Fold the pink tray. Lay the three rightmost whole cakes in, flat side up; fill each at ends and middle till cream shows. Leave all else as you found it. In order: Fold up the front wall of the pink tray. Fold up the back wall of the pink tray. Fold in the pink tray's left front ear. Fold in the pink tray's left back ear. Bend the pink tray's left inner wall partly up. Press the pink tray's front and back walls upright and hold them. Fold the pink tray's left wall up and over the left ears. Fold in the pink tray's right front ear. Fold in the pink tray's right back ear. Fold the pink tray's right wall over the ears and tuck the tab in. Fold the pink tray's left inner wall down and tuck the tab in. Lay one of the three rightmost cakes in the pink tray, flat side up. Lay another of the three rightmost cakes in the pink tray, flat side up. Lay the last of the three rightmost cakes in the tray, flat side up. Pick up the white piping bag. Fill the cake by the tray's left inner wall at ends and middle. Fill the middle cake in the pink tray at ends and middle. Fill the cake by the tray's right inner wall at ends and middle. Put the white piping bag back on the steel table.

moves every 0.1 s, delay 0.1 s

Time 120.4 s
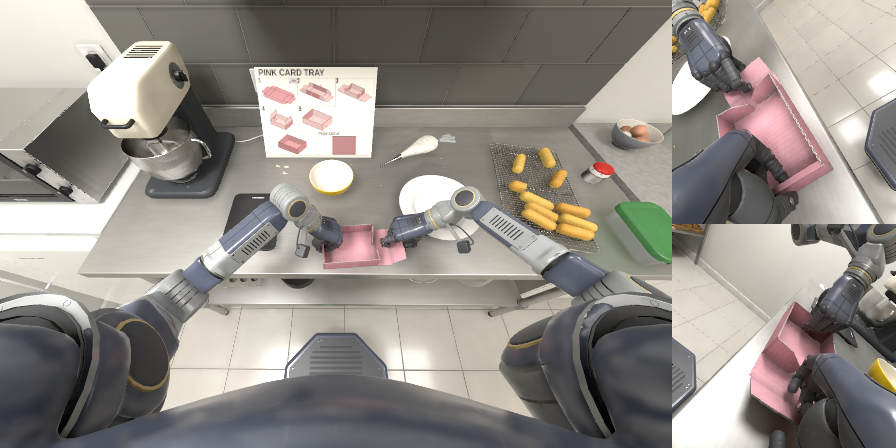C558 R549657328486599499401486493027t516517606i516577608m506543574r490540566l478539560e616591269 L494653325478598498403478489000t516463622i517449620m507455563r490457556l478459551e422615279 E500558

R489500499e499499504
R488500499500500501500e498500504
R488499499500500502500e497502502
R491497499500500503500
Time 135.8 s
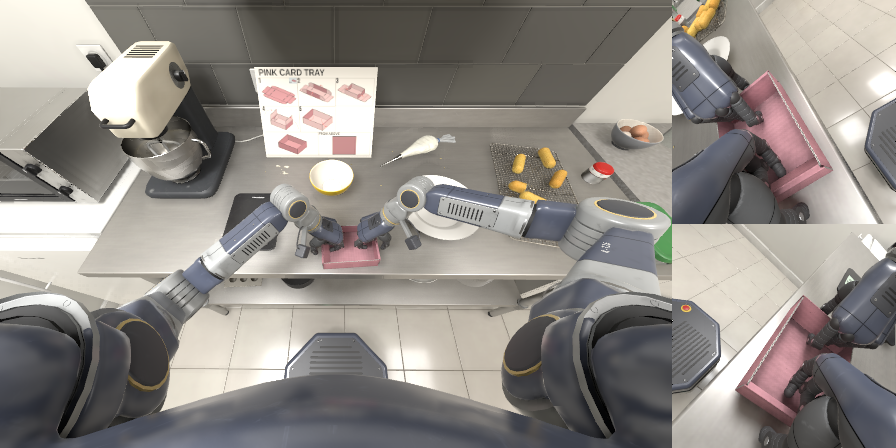C558 R532654328522598502403522493022t522521623i515574617m505542567r490538559l479538554e609575294 L494654325478598498403478489019t522479624i516432618m507458564r491462559l480462555e422615279 E500558

R503499499499500504500i499504502m499495497 L497499500500501496500i498486502m498502499
R505491499499500509500i499503502m501497495 L496491500501502490500i498486502m500502502
R506477499499500513500i500501502m504501494 L496477499501502487500i498489501m501500504
R506463498499501514500t500498501i501496502m503503498e517499476 L493463497501501487500t500501500i500500502m502500503e490498490
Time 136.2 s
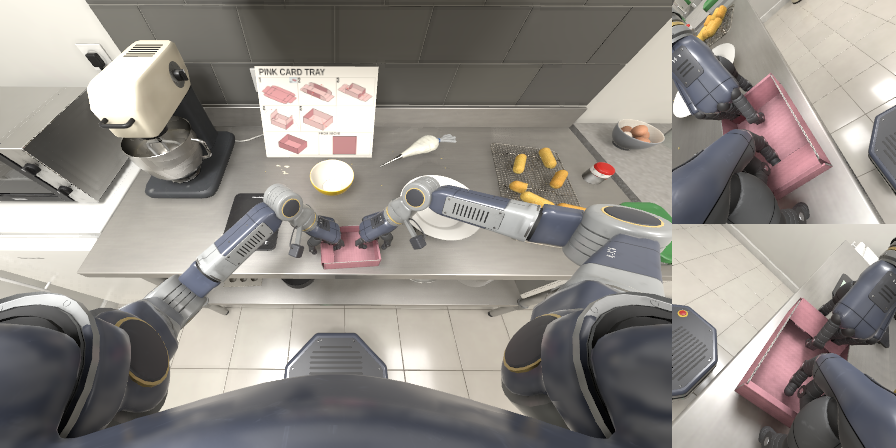C558 R533652327515599501401515493021t522521623i514577619m503536564r490538559l479538554e611576289 L494652324486599499402486490025t522479624i514418620m504460561r491462559l480462555e421616274 E500558

R513453497500510510500t500497501i504495502m501503502e521487473 L485454494501492491500i501506502e489497489
R521450496500519505500t500497501i505495502e525478468 L477450493501482495500t500502501i504506503m500500501e490499487
R524456496500522502500i504498502m499501502e522476468 L475456492500478498500t500503501i505506503
R522466496500521500500t500498500i503499502 L478467493500479500500t500503501i505505503
